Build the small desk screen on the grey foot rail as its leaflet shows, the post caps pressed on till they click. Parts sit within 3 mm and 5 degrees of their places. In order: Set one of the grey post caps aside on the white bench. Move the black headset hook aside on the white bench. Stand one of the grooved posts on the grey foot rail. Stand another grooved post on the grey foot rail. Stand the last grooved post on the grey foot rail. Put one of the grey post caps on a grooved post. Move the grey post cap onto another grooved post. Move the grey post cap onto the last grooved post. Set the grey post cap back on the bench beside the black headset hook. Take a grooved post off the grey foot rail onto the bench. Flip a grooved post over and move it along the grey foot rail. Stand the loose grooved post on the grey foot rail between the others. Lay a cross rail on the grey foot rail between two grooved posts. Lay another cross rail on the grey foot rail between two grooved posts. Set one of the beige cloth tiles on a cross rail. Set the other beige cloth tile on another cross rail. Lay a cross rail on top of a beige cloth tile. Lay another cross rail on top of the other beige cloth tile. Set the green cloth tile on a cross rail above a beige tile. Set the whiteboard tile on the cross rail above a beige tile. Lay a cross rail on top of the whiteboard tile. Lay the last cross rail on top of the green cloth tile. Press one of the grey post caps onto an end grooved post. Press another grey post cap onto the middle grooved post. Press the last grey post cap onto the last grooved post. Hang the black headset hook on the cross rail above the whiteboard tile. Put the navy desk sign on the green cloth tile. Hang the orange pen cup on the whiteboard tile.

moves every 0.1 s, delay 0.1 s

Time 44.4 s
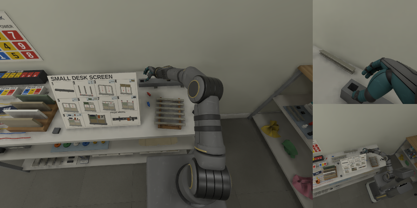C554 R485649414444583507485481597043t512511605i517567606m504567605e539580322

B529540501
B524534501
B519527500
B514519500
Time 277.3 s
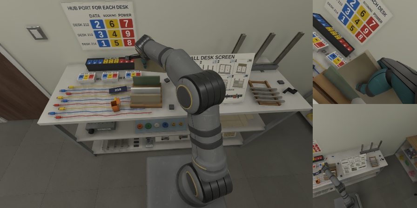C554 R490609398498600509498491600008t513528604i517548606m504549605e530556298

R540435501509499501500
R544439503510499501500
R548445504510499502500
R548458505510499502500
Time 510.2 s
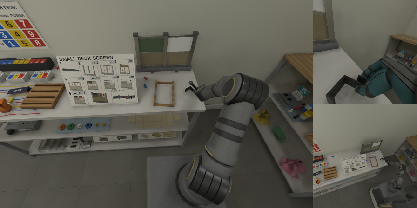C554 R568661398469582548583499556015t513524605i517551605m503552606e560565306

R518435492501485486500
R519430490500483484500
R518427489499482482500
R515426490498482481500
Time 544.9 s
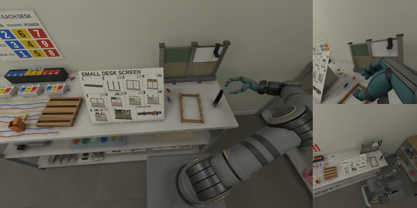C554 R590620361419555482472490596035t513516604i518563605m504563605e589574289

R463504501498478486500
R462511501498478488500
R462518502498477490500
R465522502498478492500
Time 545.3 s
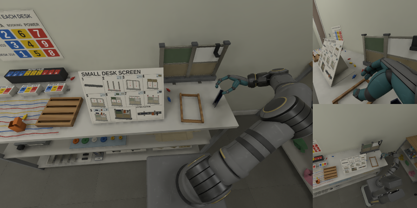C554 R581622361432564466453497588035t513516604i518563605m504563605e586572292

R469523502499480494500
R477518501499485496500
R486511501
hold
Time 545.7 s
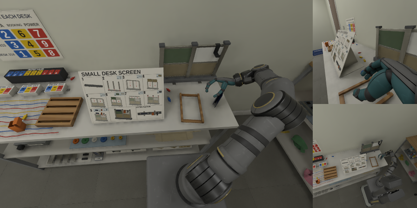C554 R572628361444568452436501577035t513516604i518563605m504563605e583574298

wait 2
R500500500
hold
B501497500
B506488500
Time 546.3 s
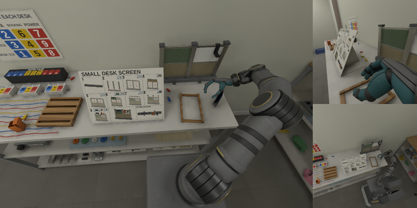C554 R571629361446568451434502575035t513516604i518563605m504563605e583574299

B512476501
B518463501
B523454501
B527447502
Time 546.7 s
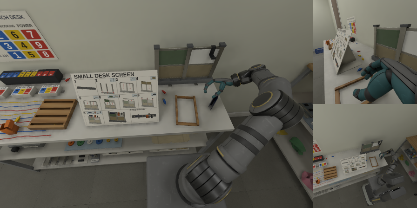C554 R571629361446568451434502575035t513516604i518563605m504563605e581574298

B529444502
B528443502
B526447501
B523454501
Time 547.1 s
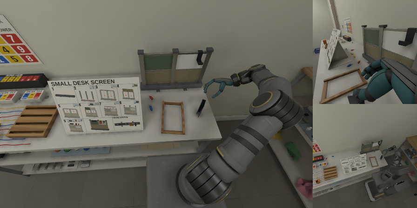C554 R571630361445568451434502575035t513516604i518563605m504563605e582575299

B519464501
B512475501
B506488501
hold
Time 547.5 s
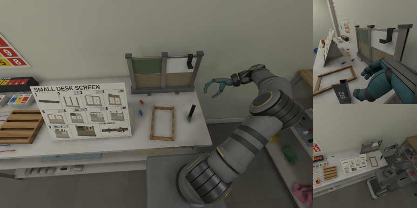C554 R571630361445568451434502575035t513516604i518563605m504563605e581575299

hold
hold
hold
hold
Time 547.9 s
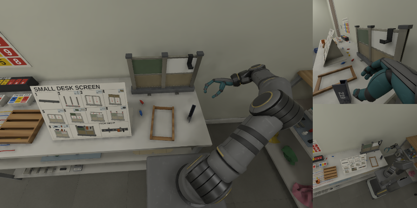C554 R571629361445568451434502575035t513516604i518563605m504563605e582574299

hold
R491507499500495500500
R482516498499491499500
R474526498499485499500
R471532499499481500500
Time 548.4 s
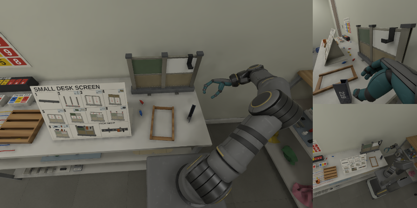C554 R569631361447568449432502573035t513516604i518563605m504563605e582575300

R471537499500478501500
R472537500500478502500
R476534500500480502500
R481528499500484502500
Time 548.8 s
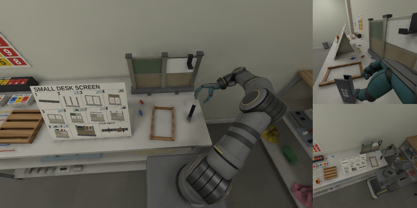C554 R561641360459567439418502557035t513516604i518563605m504563605e580581307

R488519499501489502500
hold
R498504500
hold
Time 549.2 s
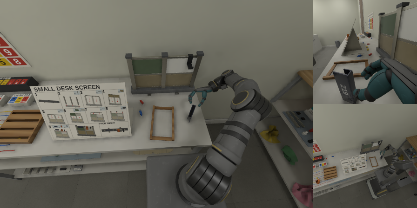C554 R557649359467567433410500544035t513516604i518563605m504563605e578588312

hold
hold
R496507493500499499500
R492514486499498499500
R490519481
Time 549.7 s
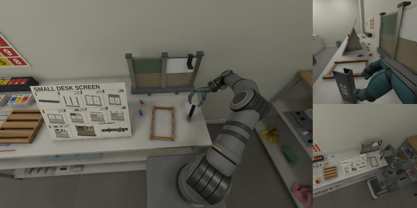C554 R556650359468567433410500544035t513516604i518563605m504563605e578587312

R490520480
R492517483500499500500
R494514486
R496508491
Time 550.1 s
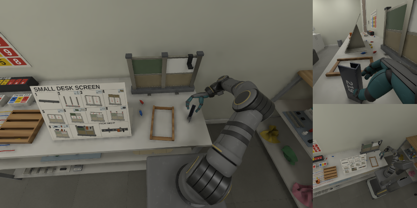C554 R553656353469567432409501542035t513516604i518563605m504563605e579585310

hold
R499501498
Rt500502500i500497500m500497500
Rt500504500i500494500m500495500
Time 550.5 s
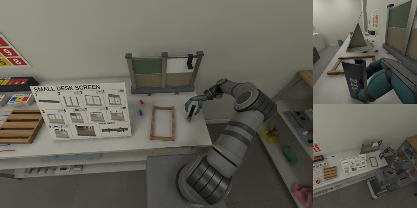C554 R552657351469567432409500542035t513516604i518563605m504563605e579585310

Rm500495500
Rt500504500i500494500m500495500
Rt500504500i500494500m500495500
Rt500504500i500494500m500495500
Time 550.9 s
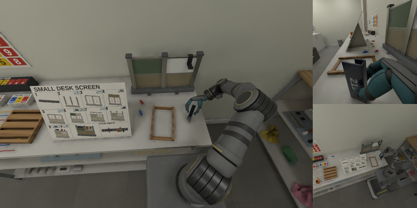C554 R552657351469567432409500542024t513520604i518556606m504557605e579585310

Rt500504500i500494500m500495500
Rt500504500i500494500m500495500
Rt500499500i500499500m500495500
Rm500494500
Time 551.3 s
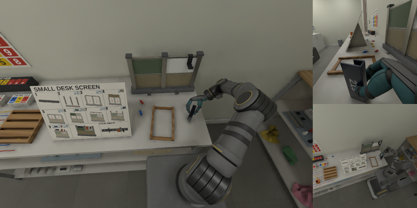C554 R552657351469567432409500542017t513522605i518551606m504552606e579585310

Rt500506499i499494498m500499499
Rt501513497i499491497m500499498
Rt501518496i499489497m500498498
Rt501516495
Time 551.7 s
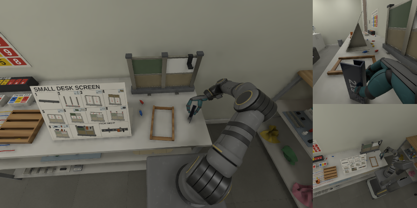C554 R552657351469567432409500542015t513522605i517549606m504551605e579585310

Rt501515496i500489496m500496498
hold
hold
R500489500
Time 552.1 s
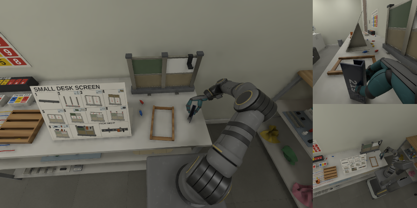C554 R552657351469567432409500542014t512523604i518549606m504551605e579585310

R500477501
R499466503502501498500
R498462506503502495500
R496462512506505491500
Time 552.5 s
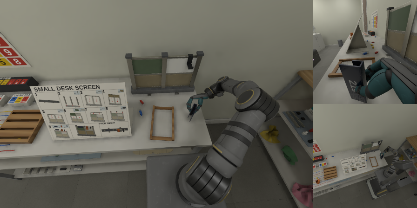C554 R552652351469567433409501542014t512523605i519549606m504551605e579582308

R494463518508507487500
R493463522510509485500
R492464522511509484500
R493467520510508485500t503514496
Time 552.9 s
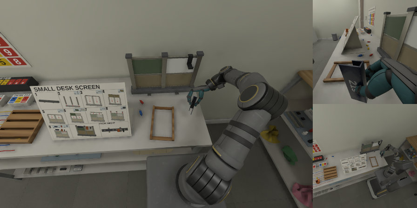C554 R551640357474577441413509549014t512523605i519549606m504551605e573569303

R494472517508507488500
R496481512506505492500
R498489507
hold
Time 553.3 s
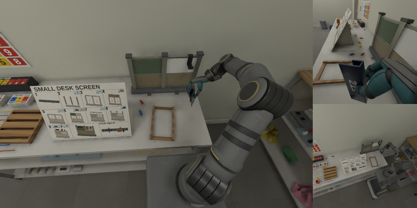C554 R549632362480584449418515556014t513523605i519549606m504551605e569564301

hold
hold
hold
B500504500
B499514500
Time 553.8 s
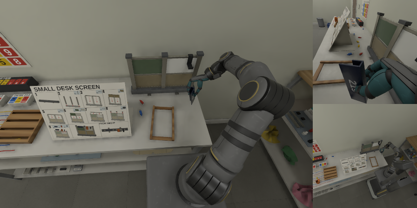C554 R549631363481585451419515557014t513523605i519549606m504551605e568564300

B499529500
B498543500
R496500500500500499500 B498554500
B497560500
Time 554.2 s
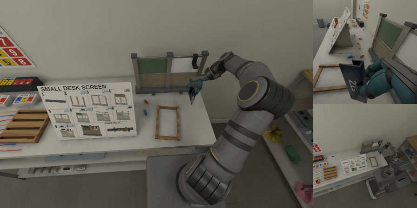C554 R549632363481585451419515557014t513523605i519549606m504551605e565564300

B497561500
B497557500
R501499500 B498548500
B499536500
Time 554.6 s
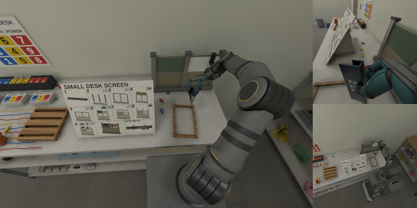C554 R549631363481585451419515557014t513523605i519549606m504551605e567563300

B499520500
Rt503515496i498489496m500497499
hold
hold
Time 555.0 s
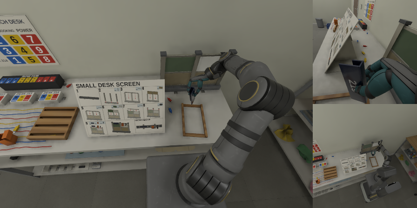C554 R550631363482585451419515557014t513523605i518549606m504551605e569563300

hold
hold
hold
hold
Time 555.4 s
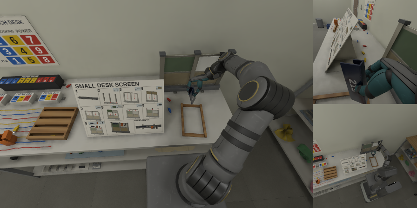C554 R549631363481585451419515557014t513523605i517550606m504551605e568563300

R498490506503502496500
R495479513506505492500
R491466520510508487500
R488459524511510484500
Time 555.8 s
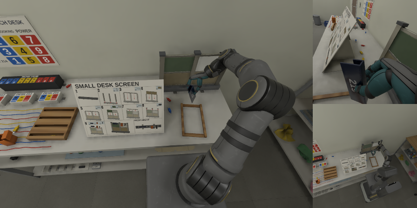C554 R548627366485588455422518561014t513523605i517550606m504551605e565561298

R487455527513511482500
R486453528513512481500
R486454529514512481500
R486455529514512481500
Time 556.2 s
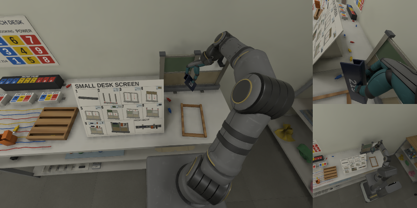C554 R544613374499595469435523572014t513523605i517550606m504551605e557555295

R485457529514512481500
R486459529514512481500
R486462529514513481500t501515496m500498500
R486466529514513481500
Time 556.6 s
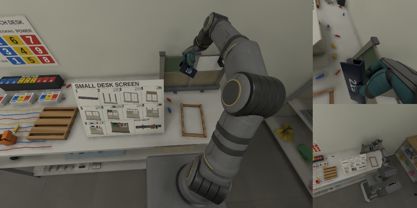C554 R541602383513597480447524582014t513523605i517550606m504551605e552553294

R486470528514512481500
R487475528514512481500
R488480528514512481500
R489485528514512480500
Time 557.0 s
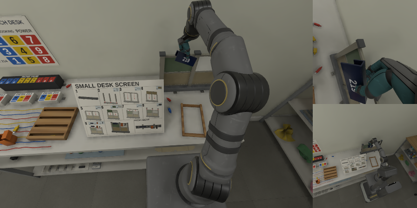C554 R537593393533594492465519592015t512523605i517550606m504551606e544554297

R489492528514512480500
R490498528514512480500
R492506527514512480500
R493512526513512481500
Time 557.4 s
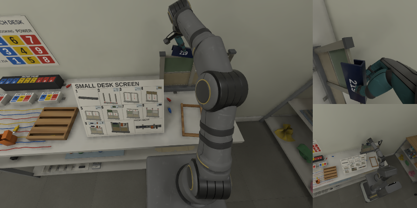C554 R534591401551586500481511598014t512523605i517550606m504551606e537557301

R495516523512511483500
R496517519510509485500
R498513513507505490500
hold
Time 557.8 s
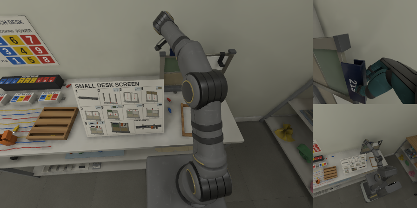C554 R533595408565576503493502600014t512523605i517550606m504551606e531562306

R501503503502501497500
hold
hold
R501500500500500500500
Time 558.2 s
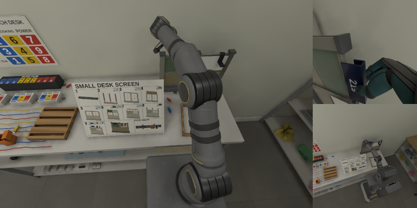C554 R533596409567574504494501600014t512523605i517550606m504551606e530562306

hold
hold
hold
R502500500
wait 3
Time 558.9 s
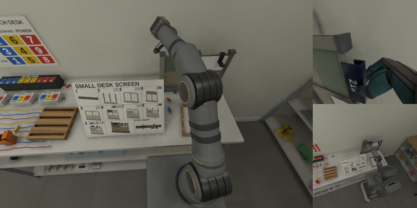C554 R534596409567575504494501600014t512523605i517550606m504551606e530562306

hold
R500506500499500500500
R499512500498500500500
R499514503
R500511506
R500508506501500500500
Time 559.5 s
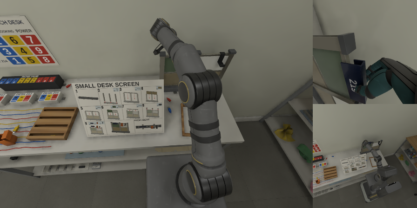C554 R533599409567574503494502600014t512523605i517550606m504551606e530563307

R501508504t501514496m500497499
R501508500504500500500
R501508497505500500500
R501505496
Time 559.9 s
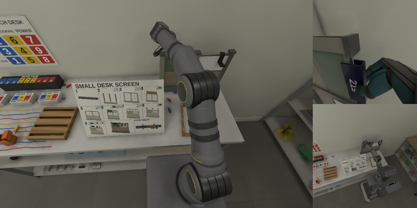C554 R533602410567574504494500600014t512523605i517550606m503551606e530563307

hold
R500501499501500501500
hold
hold
